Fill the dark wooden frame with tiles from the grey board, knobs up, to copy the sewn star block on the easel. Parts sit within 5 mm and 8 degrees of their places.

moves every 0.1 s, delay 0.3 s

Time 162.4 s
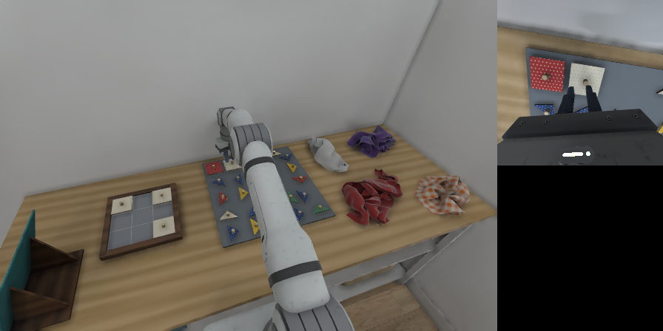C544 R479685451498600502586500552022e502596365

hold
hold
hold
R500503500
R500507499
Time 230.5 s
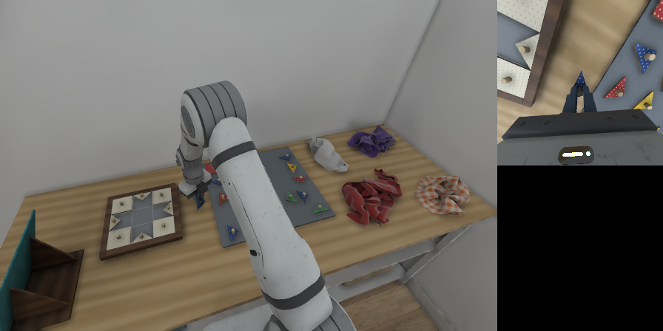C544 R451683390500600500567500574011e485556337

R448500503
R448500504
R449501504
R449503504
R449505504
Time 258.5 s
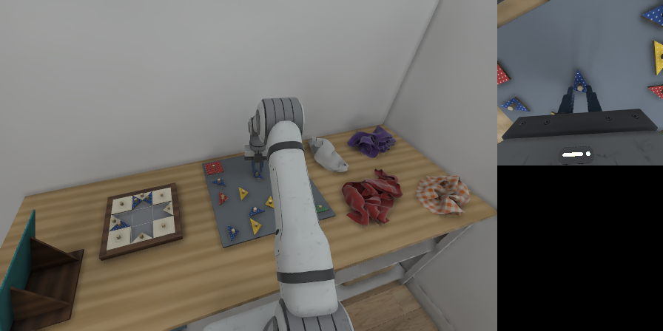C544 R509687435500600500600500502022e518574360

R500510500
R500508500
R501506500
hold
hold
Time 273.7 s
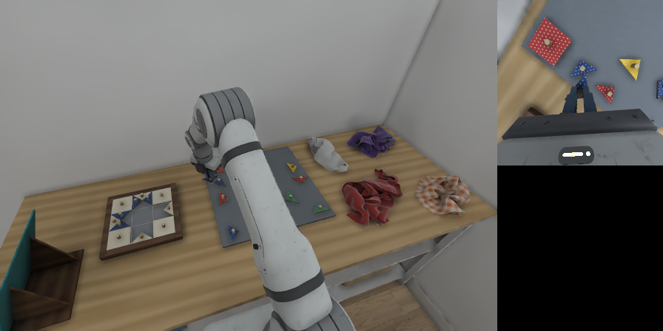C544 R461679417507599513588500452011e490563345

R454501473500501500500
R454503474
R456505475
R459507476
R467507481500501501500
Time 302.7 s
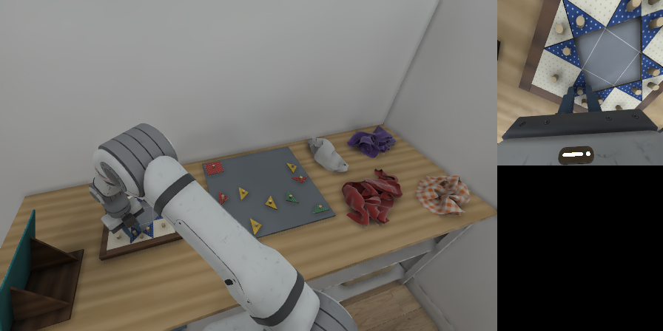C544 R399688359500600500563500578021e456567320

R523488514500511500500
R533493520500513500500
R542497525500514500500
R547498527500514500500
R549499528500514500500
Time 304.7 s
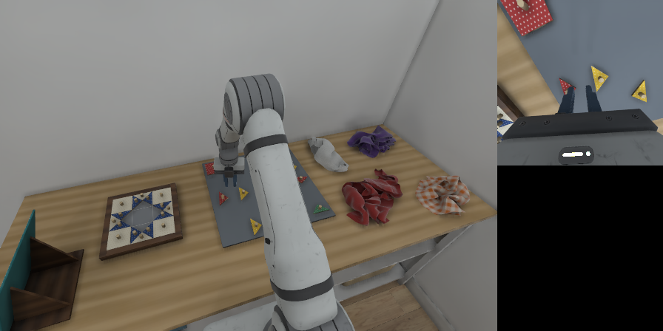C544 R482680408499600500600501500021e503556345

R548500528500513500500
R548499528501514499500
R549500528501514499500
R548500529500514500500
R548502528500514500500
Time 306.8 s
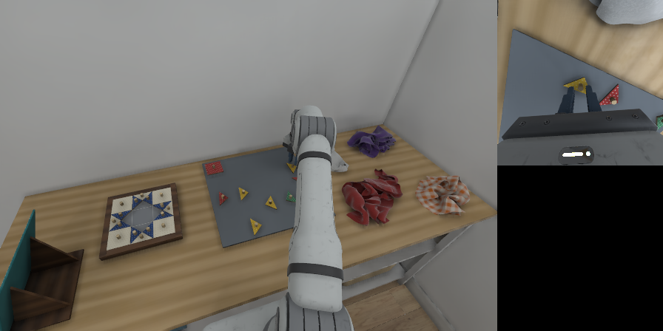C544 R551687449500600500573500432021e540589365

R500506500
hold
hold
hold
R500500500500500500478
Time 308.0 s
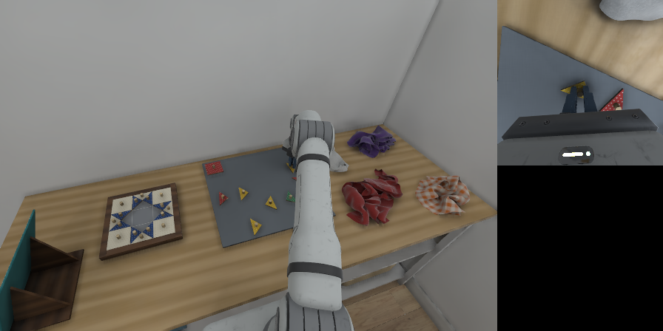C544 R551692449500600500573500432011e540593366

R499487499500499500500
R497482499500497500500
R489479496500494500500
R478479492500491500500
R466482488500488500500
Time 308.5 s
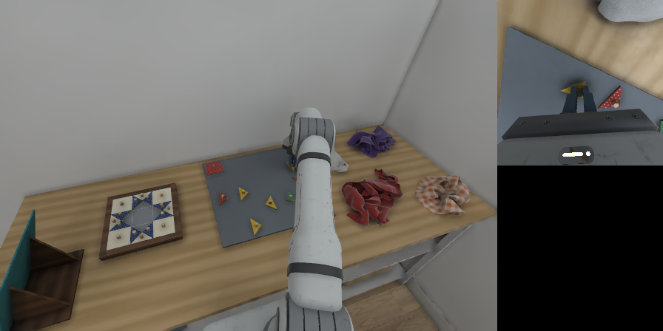C544 R551689448500600500574500433011e540590365

R457488484500487500500
R452493482500487500500
R449497482500487500500
R448499482500487500500
R449500481499487500500
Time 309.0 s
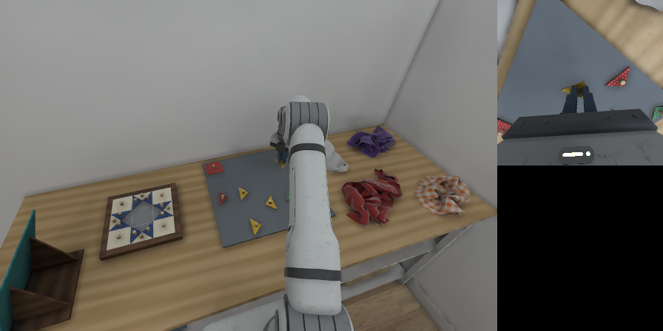C544 R534680442500600500586500448011e533578361

R449499481499487500500
R449499482500487500500
R449500481500486500500
R449500482500486501500
R449499481500487501500
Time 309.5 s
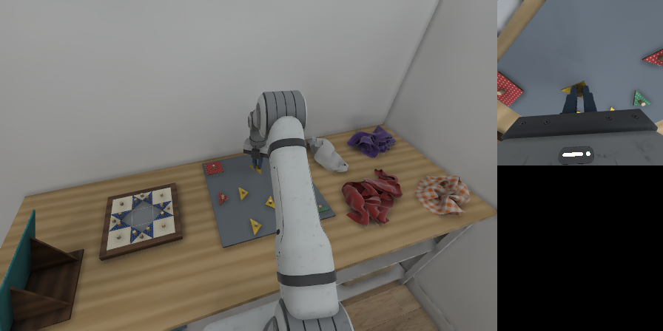C544 R509680433500600500595500469011e518569357

R449500481500487500500
R449500482500487500500
R449499482500487500500
R449499481500487500500
R449499481499487501500
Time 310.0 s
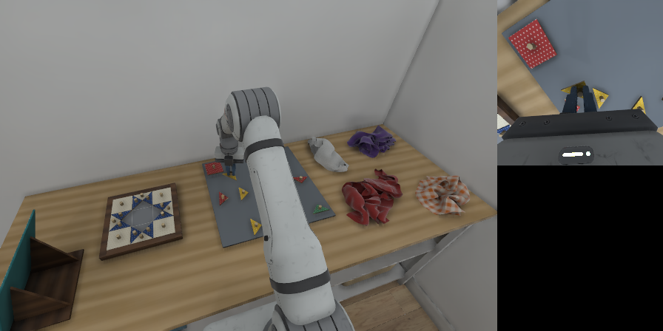C544 R479680422500600500600500496011e503565352

R449500482499487501500
R449500482500487500500
R449500481500486500500
R449500481500486500500
R449500482500487501500
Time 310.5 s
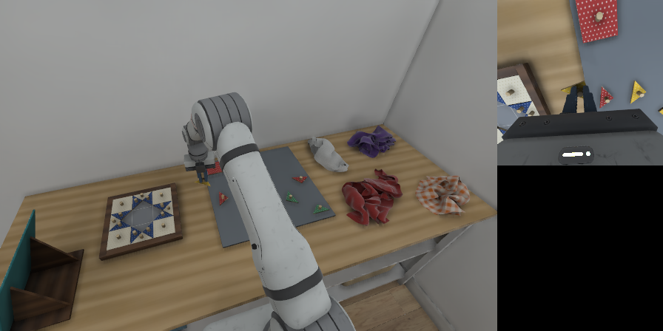C544 R451679412500600500598500521011e488566346

R449500482500487501500
R449501481500487500500
R449502482500487500500
R450504482500487500500
R452506483500487501500
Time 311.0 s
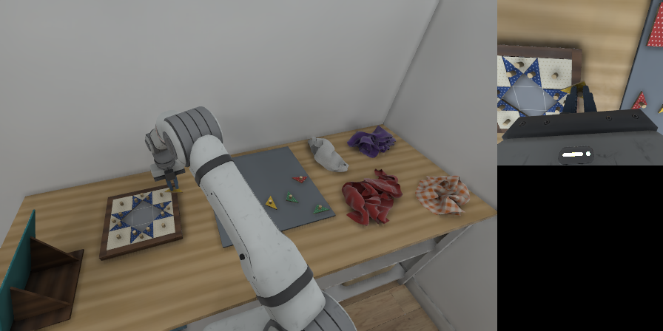C544 R423680402500600500589500545011e474571341

R459507485500487501500
R469508488500488500500
R480507493500491500500
R490505497500494501500
R497502499
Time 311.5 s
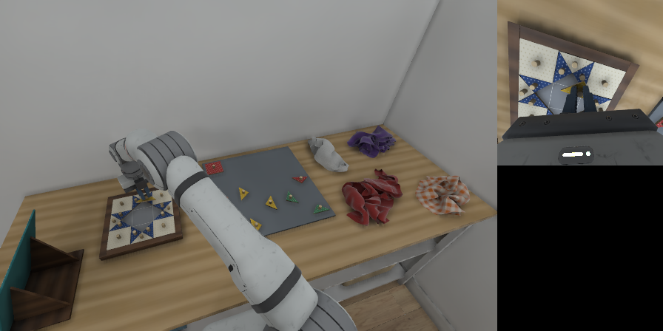C544 R399683393500600500576500565011e460582336

R500501499500499500500
hold
hold
hold
R500503499
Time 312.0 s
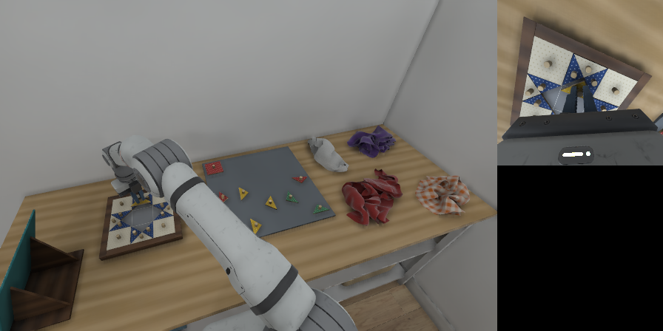C544 R395685392500600500571500571011e457586335

R500507498500501500500
R500509498
R500508499
R500507500
R500505500
R500503501
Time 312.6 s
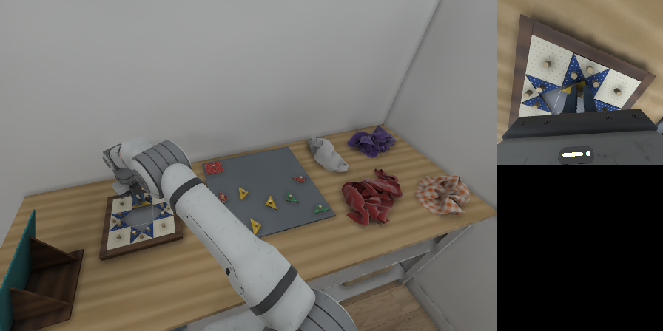C544 R395687391500600500571500570011e456588335

R500502501
R500501501
hold
hold
R500500500500500500511
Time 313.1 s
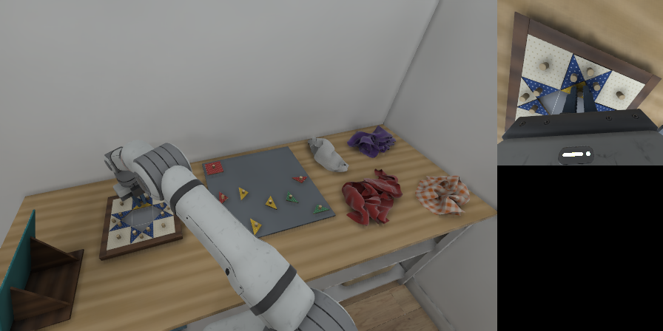C544 R394690391500600500571500570011e456590336

hold
hold
hold
hold
R500496500
R500492500
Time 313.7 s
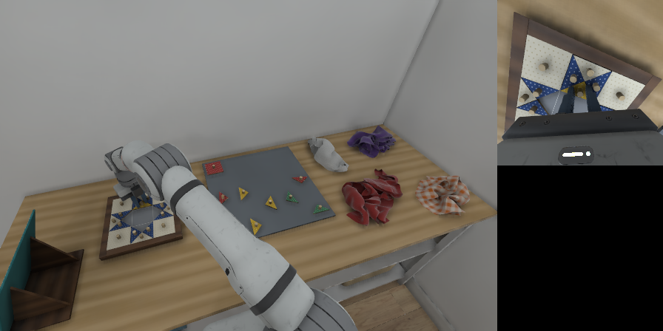C544 R394690392500600500571500570022e456590336

R500488500
R502485500
R507483500500502500500
R514484500500503500500
R527488501500504500500
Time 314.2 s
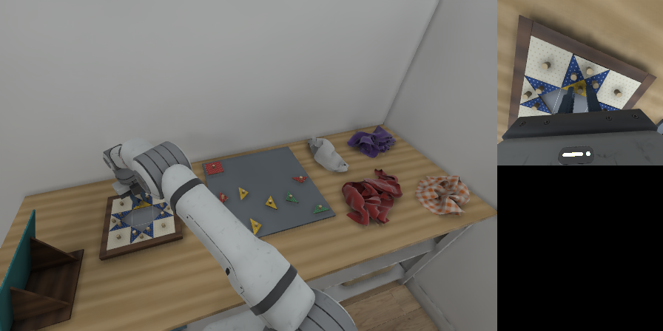C544 R394687392500600500571500570022e456588335

R539492501500504500500
R549496501500505500500
R554498501500505500500
R556499501500505500500
R557500502500505500500
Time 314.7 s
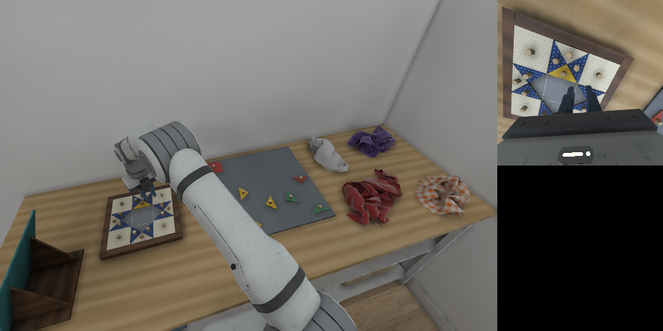C544 R408680392500600500575500566022e463576335

R557500502500505499500
R556500501500505499500
R556499501500504500500
R556499502499505500500
R556499502499505499500
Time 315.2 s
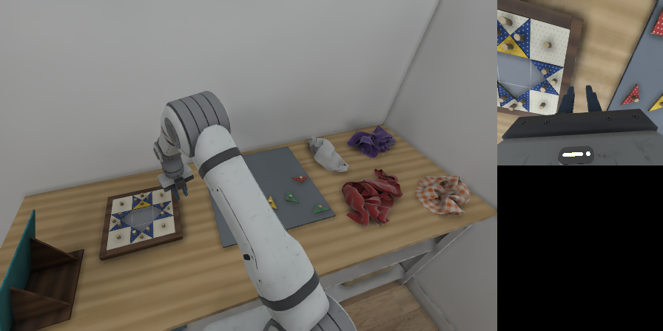C544 R439680393500600501581500558022e478561336

R556500501500505499500
R556500501500505499500
R556499502500505500500
R556500502500505500500
R556500501500505499500
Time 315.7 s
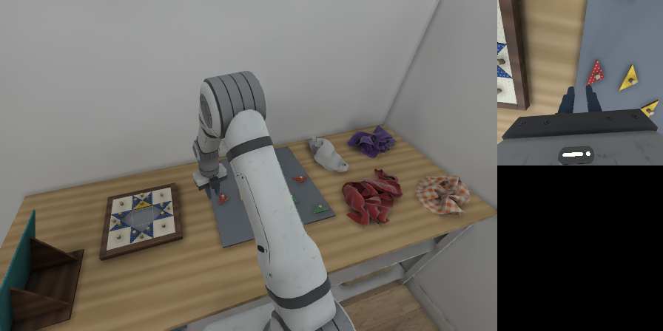C544 R469680394500600500586500550022e494553338

R556502501500504499500
R556504502500504500500
R554507502500505500500
R550509502500505499500
R540511501500505499500
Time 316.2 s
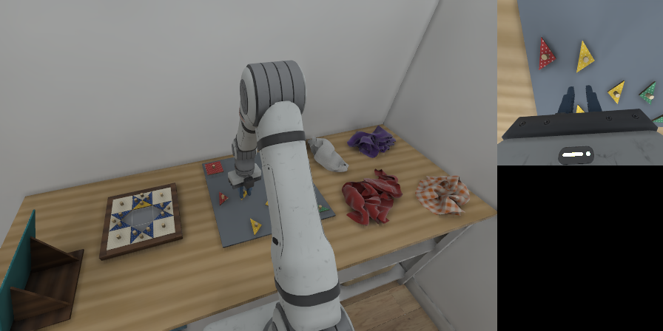C544 R496680395500600500590500543022e510548340

R529511500500504500500
R516509500500503500500
R506505500
R501502500
hold
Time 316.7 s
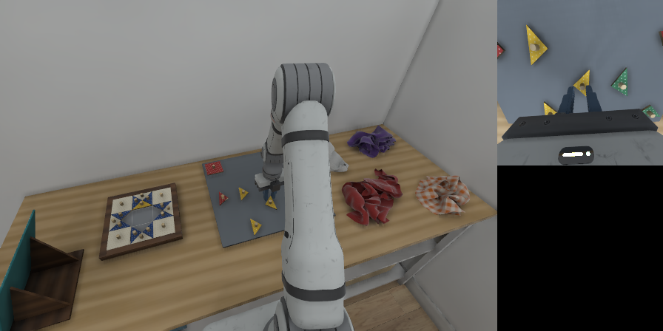C544 R521686396499600500594501535022e523550343

hold
hold
R500504500
R500508500
R500510500
R500510499
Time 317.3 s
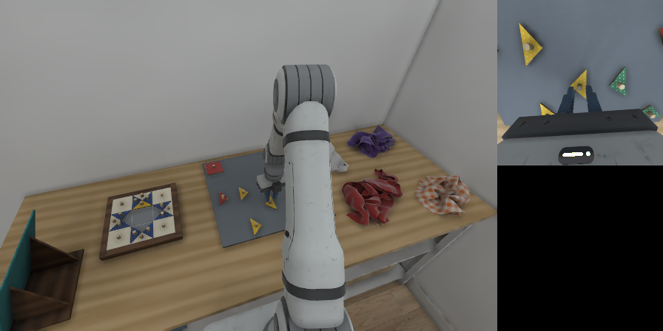C544 R522687396500600500594500534022e524551344

R500508499
R500506500
hold
R500501500
hold
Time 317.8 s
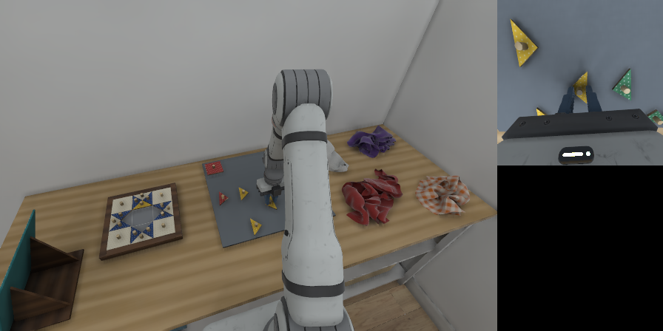C544 R522692396500600500594500534022e524554347

hold
R500500500500500500478
hold
hold
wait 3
R500497500
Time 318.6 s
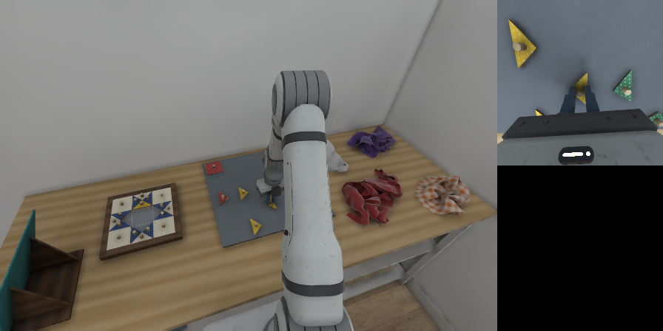C544 R522693396500600500594500534012e524555347

R500493500
R498487499
R496482499
R489479498
R478479496
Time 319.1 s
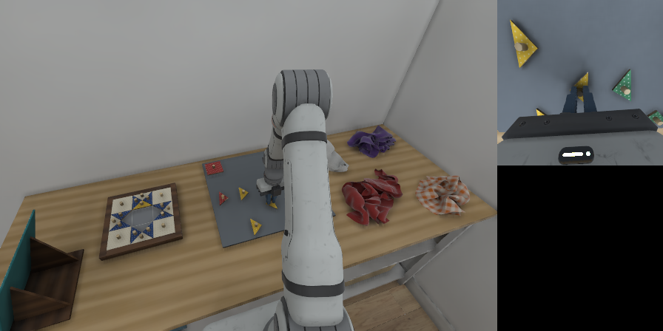C544 R522691396500600500594500534010e524554346

R466482495
R456488494
R451494493
R449498492
R448499492
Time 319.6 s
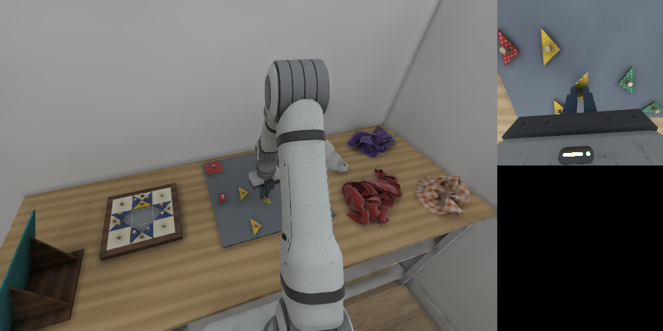C544 R513681394500600500594500534010e519547340

R448500492
R448500492
R449500492500499500500
R449499492
R449500492
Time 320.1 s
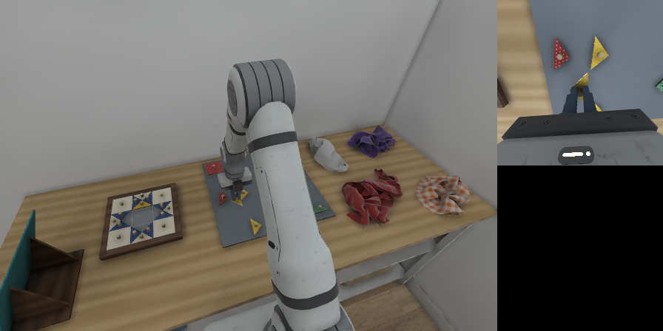C544 R485680390500600500594500534010e504547337

R448500492
R448500492
R448499493
R449500492
R449500492
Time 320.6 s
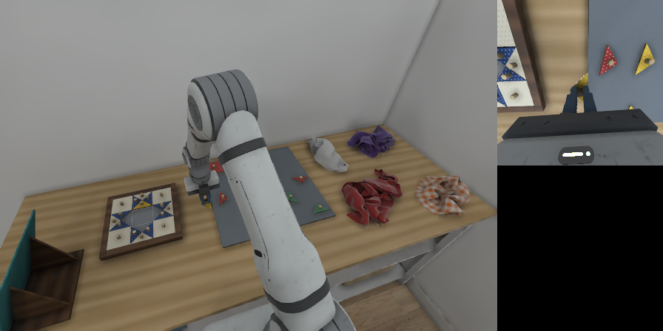C544 R457680385501600500594499535010e489551334

R449500492
R448500493
R448500493
R449501492
R449502492
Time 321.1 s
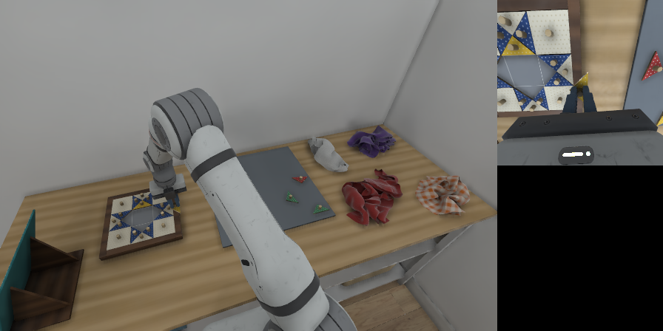C544 R432680382501600500594499535010e474558330

R450504492500499501500
R451506492
R458508493
R468508495
R480507497
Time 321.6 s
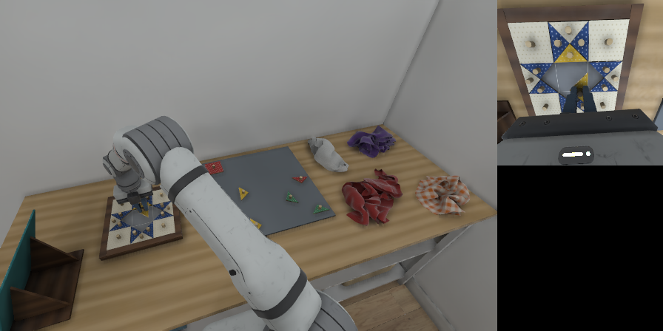C544 R401681377500600500594500535010e460570328

R491505499
R497503500
hold
hold
hold
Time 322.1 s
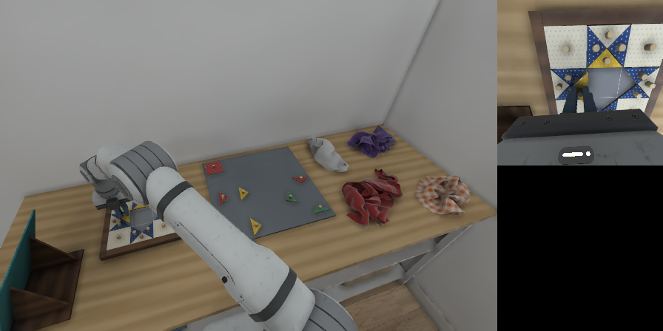C544 R386684375500600500593500536010e452581326

hold
R501503499
R502506499
R502508499
R501508500
R500507500
R499505500
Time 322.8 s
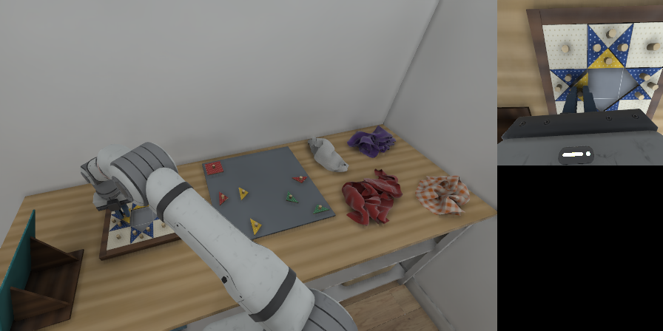C544 R386686374500600500593500536010e452582327

R499503500
R499502500
hold
R500501500
hold
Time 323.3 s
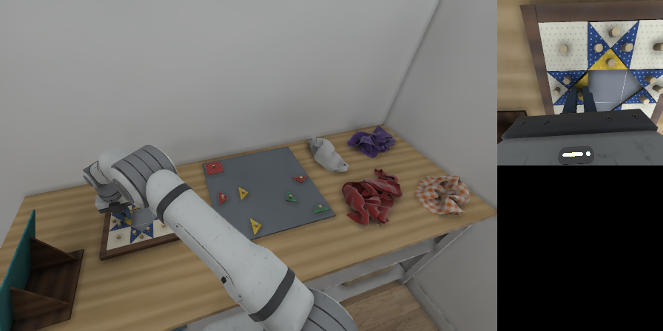C544 R386689374500600500593500536010e451584327

hold
R500499500500500500511
hold
hold
hold
hold
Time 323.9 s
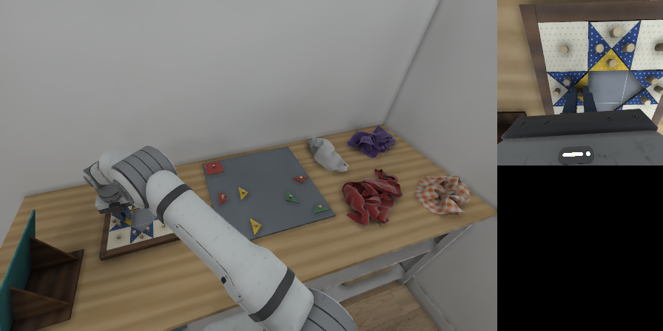C544 R386690375500600500593500536010e451585327

hold
hold
R500497499
R500493499
R500487500
R501484500
